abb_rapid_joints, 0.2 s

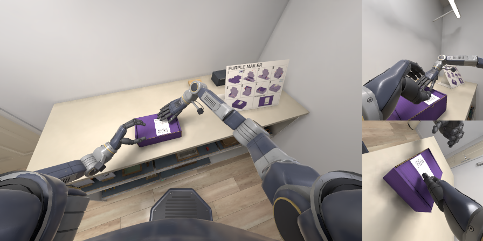R joints 7 59 -58 47 83 -72 -93, 571 36 62, 24 10 -96, -40 92 -1, 28, tips 56 104 74, 20 142 98, 0 152 103, -18 144 97, -39 121 88. L joints 88 76 -144 102 47 53 44, 394 179 167, 36 -86 -36, -72 -1 -69, 49, tips 15 -15 124, 21 -80 125, 4 -79 125, -12 -78 122, -28 -82 110. Torso joints 599. Base. Head 0 54. Camera 107 2 651, 59 0 -81, 0 -100 0
T_ROB_R: MoveAbsJ [6.7,59.4,-58.4,47.4,83.1,-71.9,-92.7], vmax, fine, tool0;
T_ROB_R: g_MoveTo 28.0;
T_ROB_R: Set_thumb [55.7,104.1,74.1];
T_ROB_R: Set_index [20.3,142.0,98.4];
T_ROB_R: Set_middle [-0.3,152.3,102.9];
T_ROB_R: Set_ring [-17.6,144.4,97.4];
T_ROB_R: Set_little [-39.2,120.8,88.0];
T_ROB_L: MoveAbsJ [87.7,76.0,-143.9,102.2,46.8,53.3,44.5], vmax, fine, tool0;
T_ROB_L: g_MoveTo 49.5;
T_ROB_L: Set_thumb [15.0,-14.9,124.1];
T_ROB_L: Set_index [21.1,-79.7,125.1];
T_ROB_L: Set_middle [4.0,-79.1,125.2];
T_ROB_L: Set_ring [-12.2,-78.0,122.1];
T_ROB_L: Set_little [-28.3,-82.5,109.7];
Set_torso [599.0];
Set_base [0.0,0.0,0.0];
Set_head [0.0,53.9];

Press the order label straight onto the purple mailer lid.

T_ROB_R: MoveAbsJ [10.0,56.9,-60.6,54.2,80.3,-72.2,-89.2], vmax, fine, tool0;
T_ROB_R: g_MoveTo 24.0;
T_ROB_R: Set_thumb [55.7,104.2,74.1];
T_ROB_R: Set_index [25.2,137.0,103.3];
T_ROB_R: Set_middle [3.9,149.8,105.9];
T_ROB_R: Set_little [-39.6,122.8,84.9];
T_ROB_L: MoveAbsJ [89.2,81.2,-143.2,101.5,45.7,56.9,50.2], vmax, fine, tool0;
T_ROB_L: g_MoveTo 60.4;
T_ROB_L: Set_thumb [14.6,-9.7,123.9];
T_ROB_L: Set_index [20.6,-84.2,124.9];
T_ROB_L: Set_middle [4.0,-83.7,125.1];
T_ROB_L: Set_ring [-12.2,-84.2,122.0];
T_ROB_L: Set_little [-28.3,-86.9,109.4];
Set_torso [599.8];
Set_base [0.1,0.0,0.0];
Set_head [0.1,53.8];
